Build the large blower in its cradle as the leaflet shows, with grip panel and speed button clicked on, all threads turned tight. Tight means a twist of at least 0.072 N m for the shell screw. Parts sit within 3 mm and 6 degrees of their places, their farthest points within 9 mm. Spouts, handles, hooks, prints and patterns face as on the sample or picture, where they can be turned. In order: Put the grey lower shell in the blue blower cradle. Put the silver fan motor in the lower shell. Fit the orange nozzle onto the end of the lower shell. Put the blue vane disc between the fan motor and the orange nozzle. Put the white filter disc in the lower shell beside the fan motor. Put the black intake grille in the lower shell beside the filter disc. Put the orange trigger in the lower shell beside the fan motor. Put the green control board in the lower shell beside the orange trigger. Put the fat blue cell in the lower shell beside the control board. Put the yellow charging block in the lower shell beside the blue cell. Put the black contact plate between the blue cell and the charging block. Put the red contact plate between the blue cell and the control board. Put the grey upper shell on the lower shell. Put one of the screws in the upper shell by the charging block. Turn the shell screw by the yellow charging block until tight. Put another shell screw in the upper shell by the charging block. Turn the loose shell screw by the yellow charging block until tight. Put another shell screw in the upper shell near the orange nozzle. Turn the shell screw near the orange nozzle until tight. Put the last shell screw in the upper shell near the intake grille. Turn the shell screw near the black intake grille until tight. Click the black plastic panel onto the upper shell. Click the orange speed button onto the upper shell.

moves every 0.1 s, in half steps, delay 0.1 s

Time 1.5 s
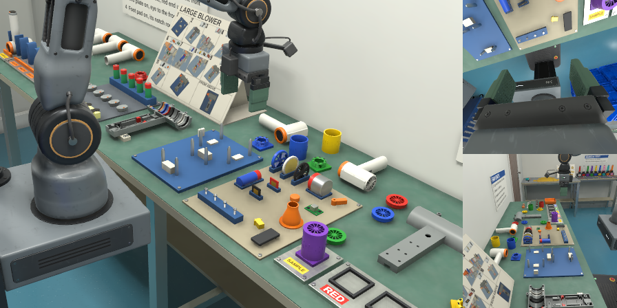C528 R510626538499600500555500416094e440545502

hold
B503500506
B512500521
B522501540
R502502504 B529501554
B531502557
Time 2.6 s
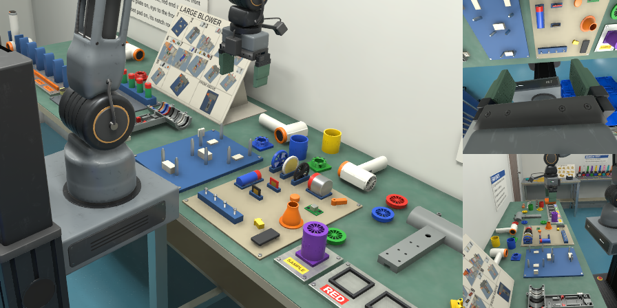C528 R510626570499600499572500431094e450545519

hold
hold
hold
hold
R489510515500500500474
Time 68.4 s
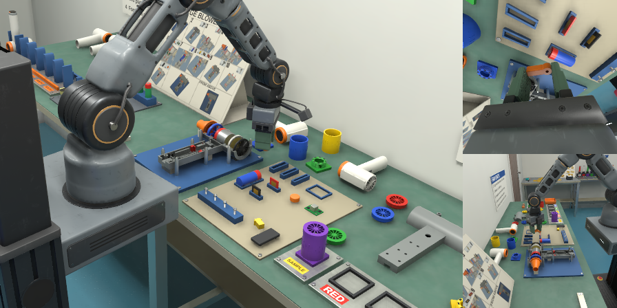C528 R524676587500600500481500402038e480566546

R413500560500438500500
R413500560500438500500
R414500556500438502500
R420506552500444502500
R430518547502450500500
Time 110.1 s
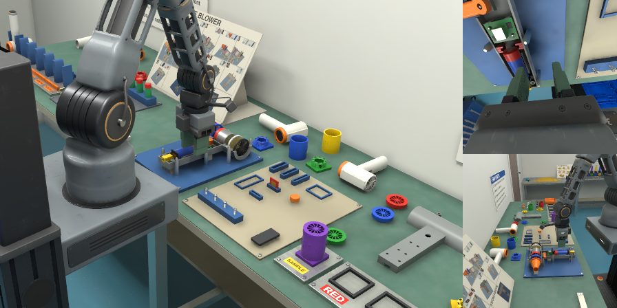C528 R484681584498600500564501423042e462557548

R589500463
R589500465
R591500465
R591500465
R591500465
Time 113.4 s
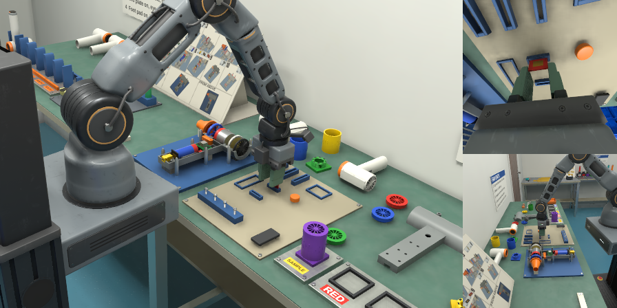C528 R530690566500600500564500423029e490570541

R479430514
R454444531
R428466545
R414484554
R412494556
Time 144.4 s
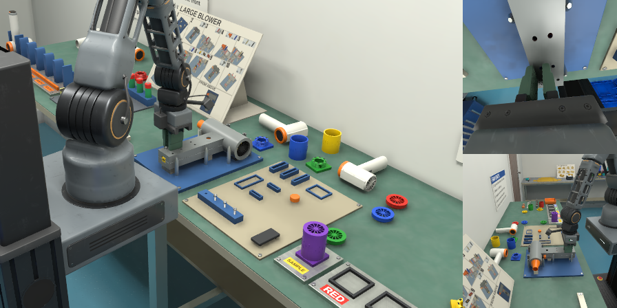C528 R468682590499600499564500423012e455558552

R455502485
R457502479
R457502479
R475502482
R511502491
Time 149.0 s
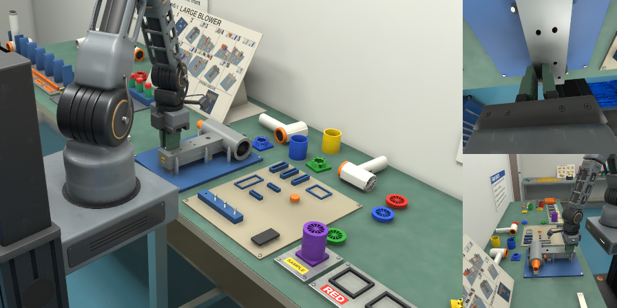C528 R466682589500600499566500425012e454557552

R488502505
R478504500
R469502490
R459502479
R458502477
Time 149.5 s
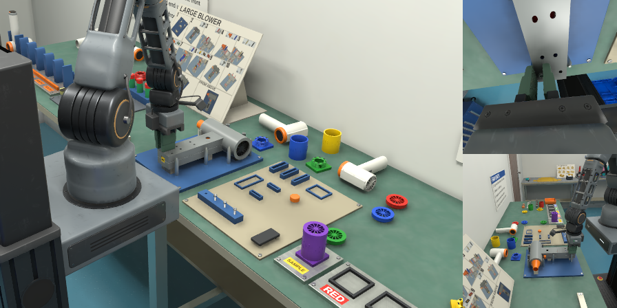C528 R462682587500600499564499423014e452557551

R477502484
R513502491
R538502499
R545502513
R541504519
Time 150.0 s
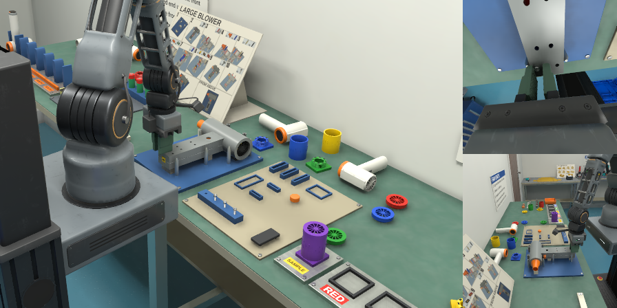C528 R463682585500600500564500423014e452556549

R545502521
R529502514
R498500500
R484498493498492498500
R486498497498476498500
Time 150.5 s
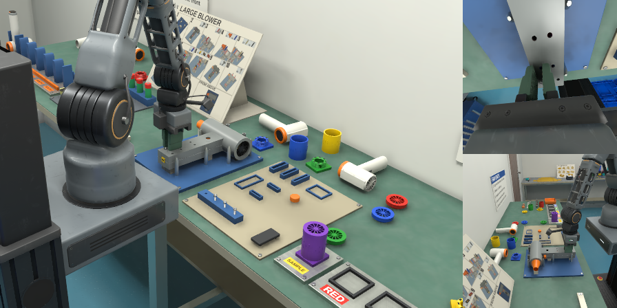C528 R467682589499600500564500423012e455558551

R492500501500464500500
R496500504500462500500
R496500504500462500500
R496500504500462500500
R498500502500472500500
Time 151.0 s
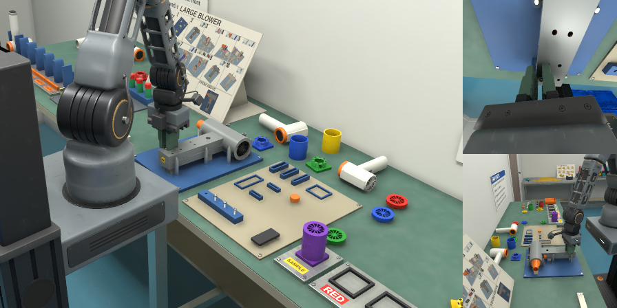C528 R465682590500600499585500448012e453557552

R500500500500488500500
R500500500
hold
hold
R500500500500500500488
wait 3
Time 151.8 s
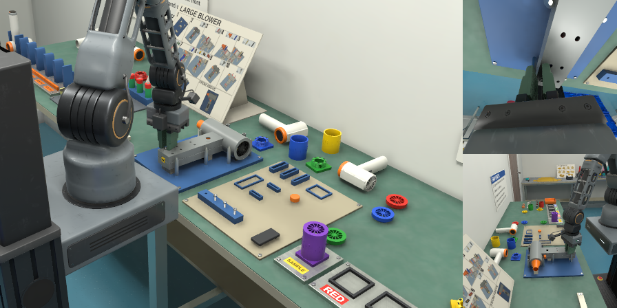C528 R465682590500600499590500456012e453558552

hold
hold
R502500498500514500500
R504500496500538500500
R504500496500554500500
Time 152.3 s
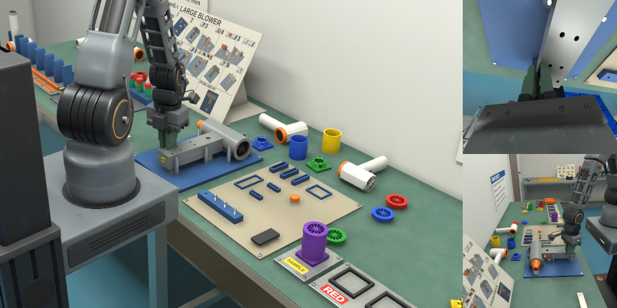C528 R465682590500600499588500453007e453557552

R504500494500560500500
R504500494500560500500
R504500494500560500500
R502500494500560500500
R503500492500560500500
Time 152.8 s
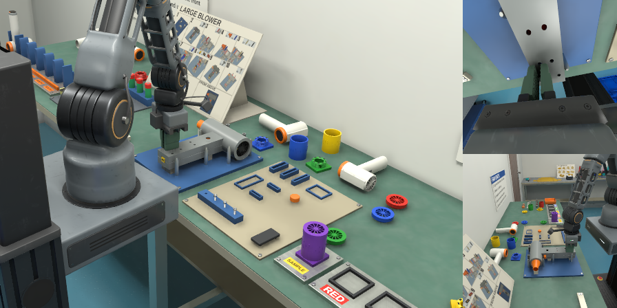C528 R466682589500600499551500414007e454557551

R503500492500560500500
R501500492500560502500
R501500492500560502500
R501500492500560500500
R498500494500546500500
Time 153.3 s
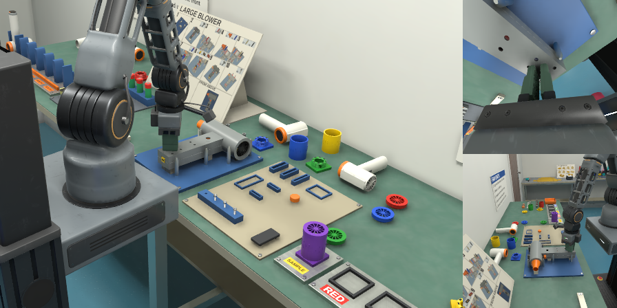C528 R467682587499600500497500400007e454557550

R498500498498522500500
hold
R500500500
hold
R500500500500500500510
R500500500500500500507
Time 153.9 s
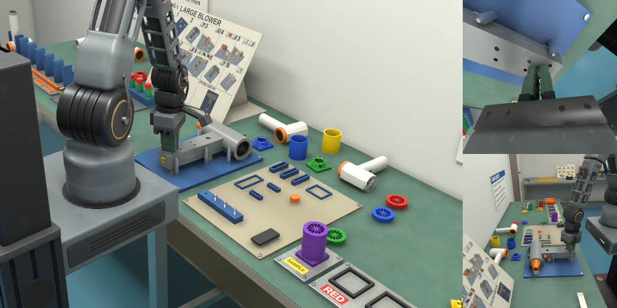C528 R466682586499600499476499403007e454557550

hold
hold
hold
hold
R500494500
R500484500
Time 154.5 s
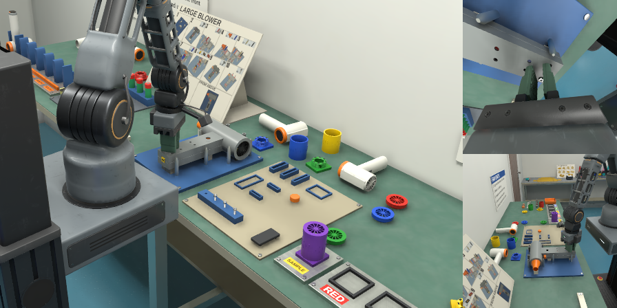C528 R466682586499600499476499403014e454557550

R500478500
R500478500
R500484498
hold
hold
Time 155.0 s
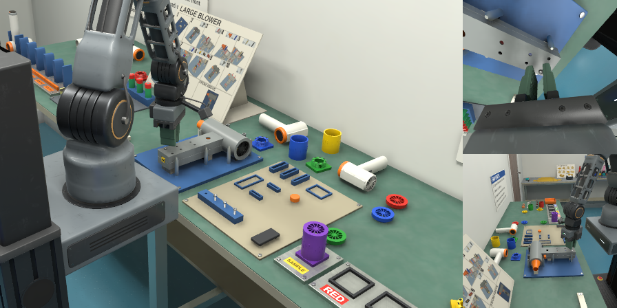C528 R466677586499600499476499403014e453554546

hold
R506496494500496500506
R513494485500490500500
R526494470500480500500
R539496455500468500500
R553498440500456500500
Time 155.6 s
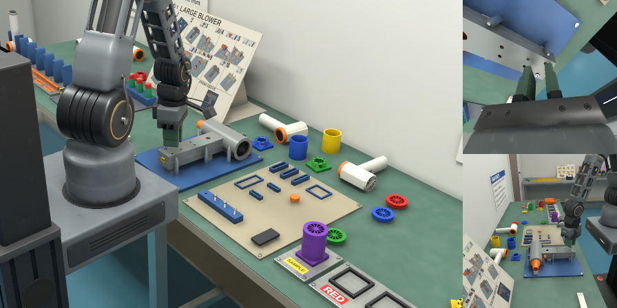C528 R469676583499600499484499401020e454553543

R562498428500448500500
R566500423500446498500
R568500421500444498500
R568502421500442498500
R566508423500444498500
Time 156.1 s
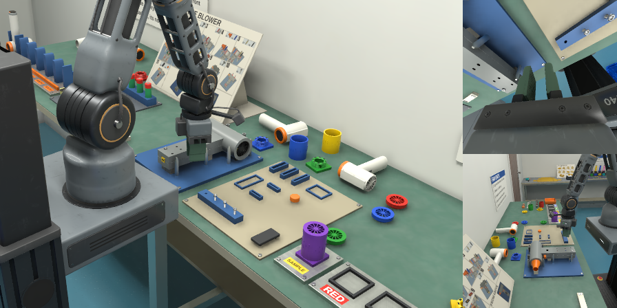C528 R486676564499600500531500405020e461551534

R555526436498454498500
R542544453498466500500
R524548474498480500500
R511540489
R502522498
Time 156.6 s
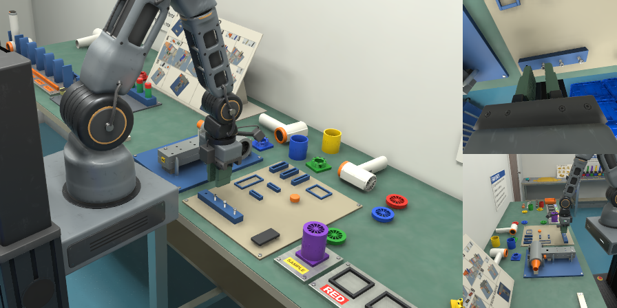C528 R499684549499600500564501423020e473555532

R500508500
hold
R500500500
hold
R500508500
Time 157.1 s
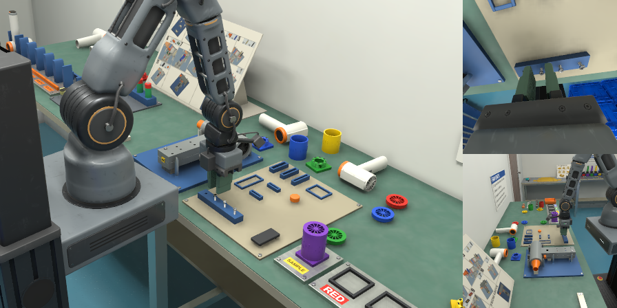C528 R499687549499600500564500423020e476557533

R500518500
R502520500
R502518500
hold
hold
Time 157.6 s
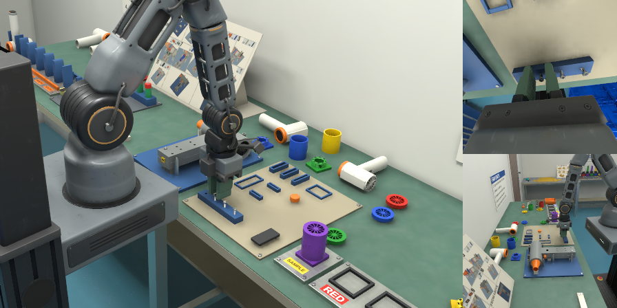C528 R499691549499600500564500423020e479560535

hold
R498500500500500500495
hold
hold
R500500498500500500496
hold
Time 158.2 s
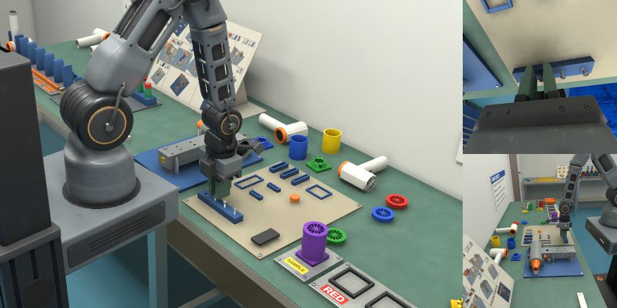C528 R499691549499600500564500423015e479560536

R500500500500500500497
hold
hold
R500496500
R500480500500500500497
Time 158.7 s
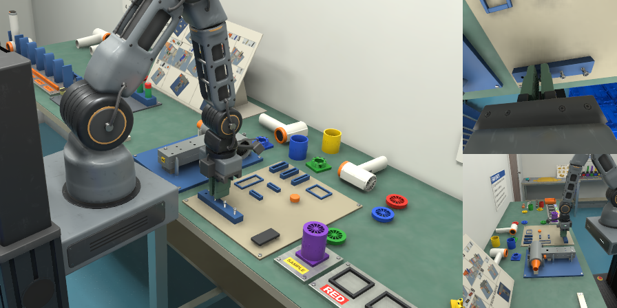C528 R499691549499600500564500423008e479560535

R500458500
R500434502
R495420508
R476424530
R456440553
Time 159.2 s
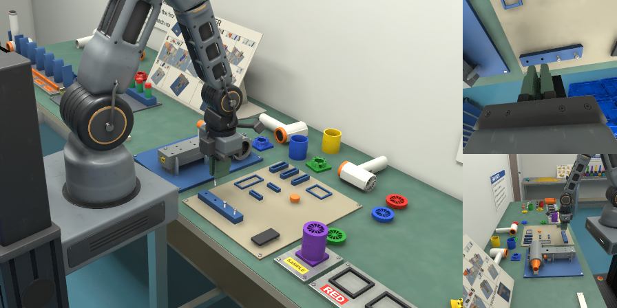C528 R498676550500600500564500423008e468552529

R442466572
R436490581
R431500585
R432502583
R436506577
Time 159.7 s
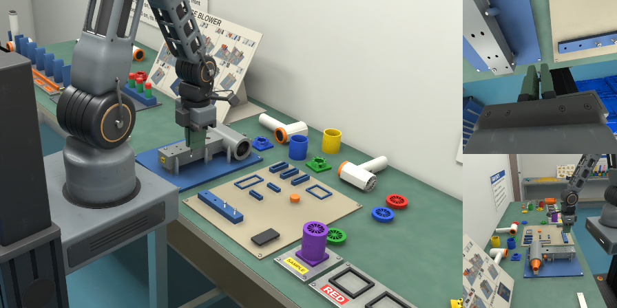C528 R482669570500600499564499423008e455549531

R445512568
R462522549
R478526528
R491518511
R498506504
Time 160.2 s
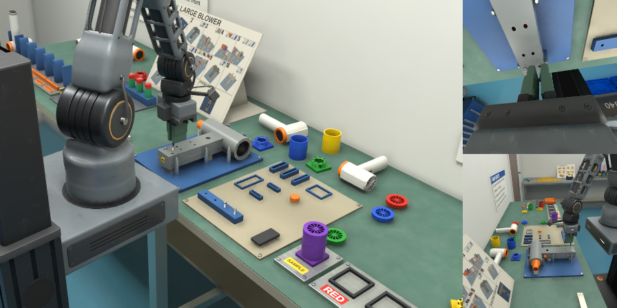C528 R471674583500600499564499423008e453552541

hold
hold
R498506500
R498512500
R498512500
R500510500
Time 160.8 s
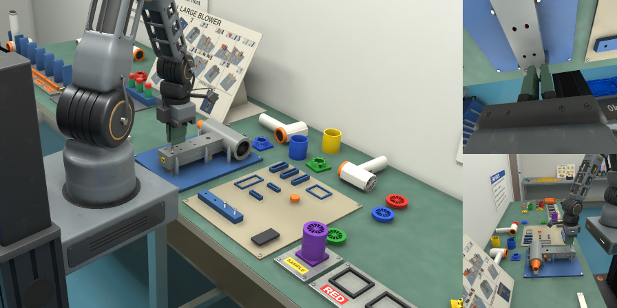C528 R471675583500600499564500423008e454553543

hold
hold
hold
R500510500
R500518500
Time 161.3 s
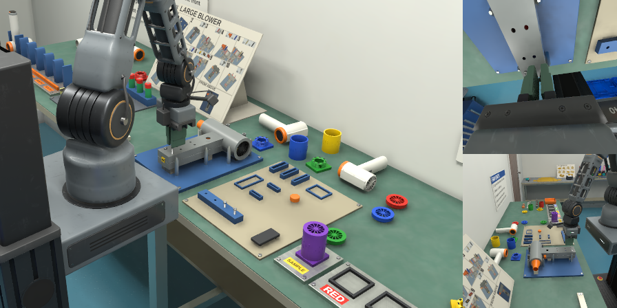C528 R471677583500600499564500423008e454553544

R500522500
R500520500
R500514500
R500510500
hold
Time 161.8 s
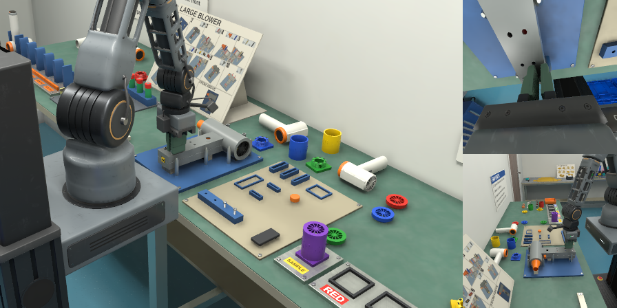C528 R471682583500600499564500423008e456556548

hold
R500502500500500500505
hold
hold
hold
hold
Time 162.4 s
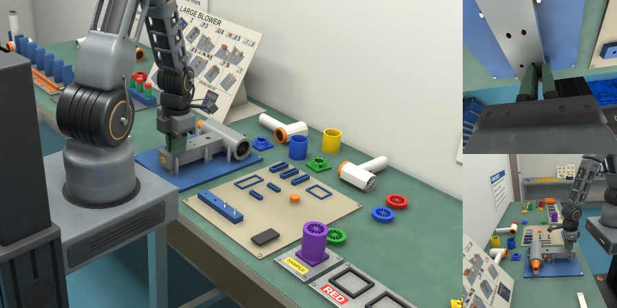C528 R471682583500600499564500423013e456556548

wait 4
R502500500
R504500504
R495502508
R483504507
R474502494
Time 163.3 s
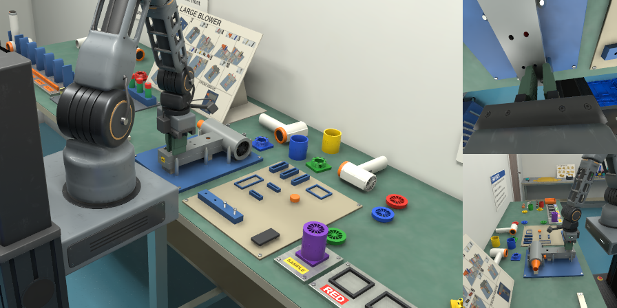C528 R470682584500600499564500423014e456556549

R463502481
R456502477
R462502477
R493502485
R525502494
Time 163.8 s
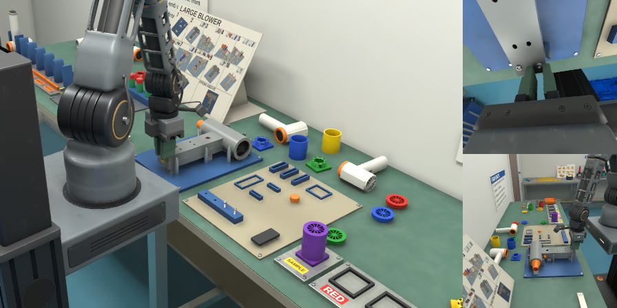C528 R464682578501600499563499423013e453555547

R542502505
R541502519
R542502523
R539502521
R505502512
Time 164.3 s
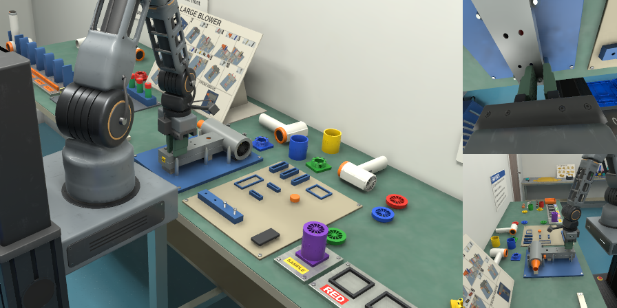C528 R472683583499600500564501423014e457556548

R472502502
R457502491
R457502483
R458502477
R460502477
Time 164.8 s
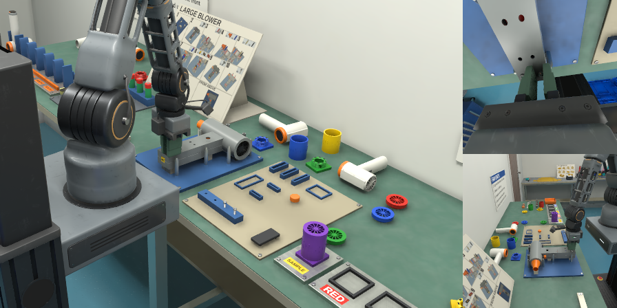C528 R467682581500600499563499423014e454556548

R491502483
R527502494
R544502507500498502500
R543502521
R543502521
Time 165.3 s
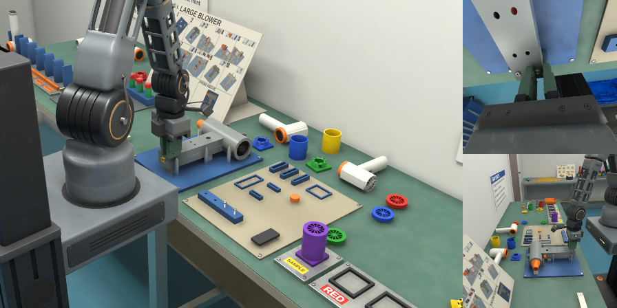C528 R468682580499600500565500424014e455555547

R537502521
R507504515
R474502504498502498500
R457502491
R457502481
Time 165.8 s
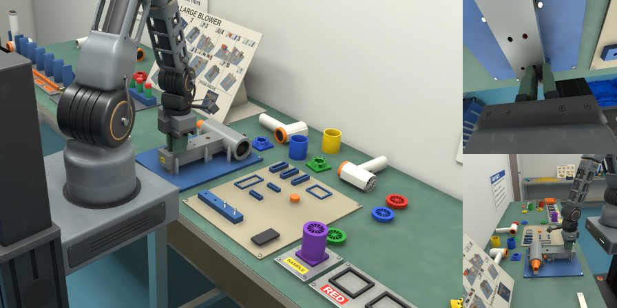C528 R470682584500600499564500423015e456557549

R458502477
R462502477500498502500
R491502483
R525502494
R542502507
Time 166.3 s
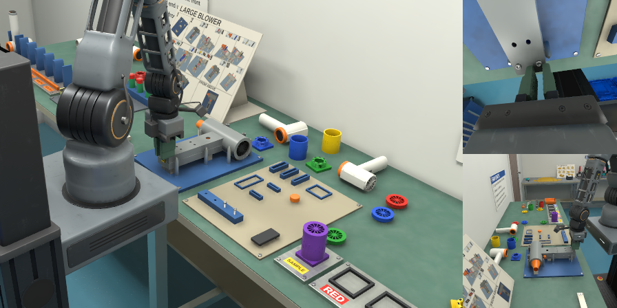C528 R465682578500600499564499423013e453554547

R545502521
R542502523
R537502519
R503502510498502498500
R474502504
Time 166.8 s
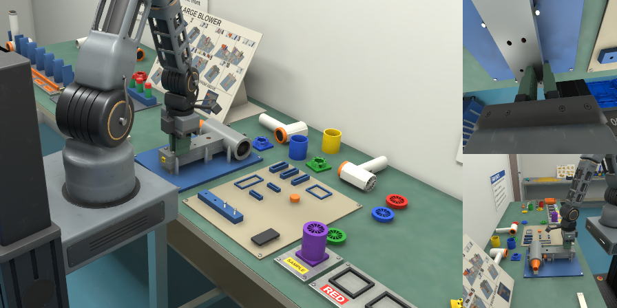C528 R473683584499600500564501423013e458557549

R456502493
R457502479
R456502475
R462502477502498502500
R495502486
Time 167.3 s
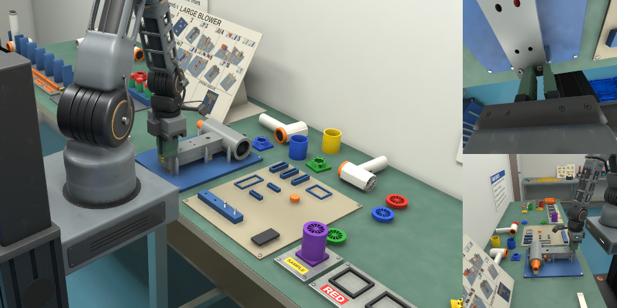C528 R465682579500600499563499423014e453555548

R527502494
R542502507
R543502521
R543502521498502500500
R539502519
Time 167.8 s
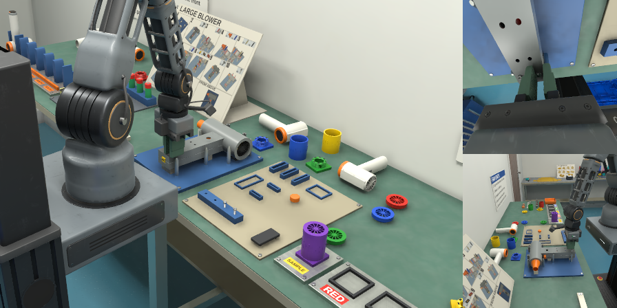C528 R470683582499600500565501424015e456555547

R514500507
R486498495498498498500
R478498494498484498500
R486500499498470500500
R496500504500462500500
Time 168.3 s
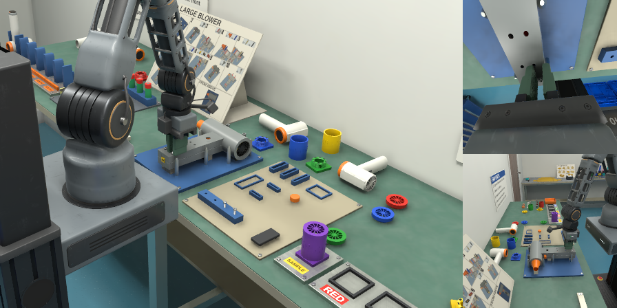C528 R471682583500600499570500428013e457556548

R498500504500462500500
R496500502500464500500
R496500502500466500500
R498500502500478500500
hold
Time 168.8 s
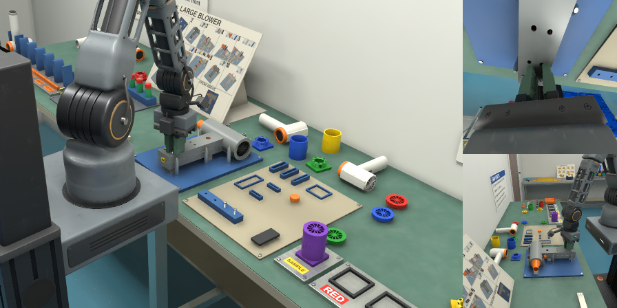C528 R470682584500600499589500455013e456556549

hold
hold
R500500500500500500487
hold
hold
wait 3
